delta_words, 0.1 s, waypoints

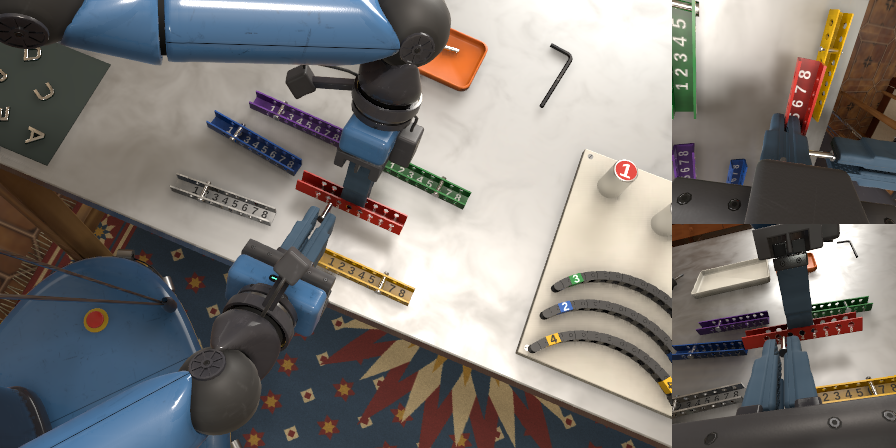R -2 706 253, 38 41 83, 91 0 -42, 8. L 41 728 299, -17 92 -37, -39 -40 -83, 2. Camera 792, 2 94 34, 100 -3 0

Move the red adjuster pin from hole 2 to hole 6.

R right 7 down 1 near 7 tipaway 0 close 8 L right 0 tipaway 0 close 2
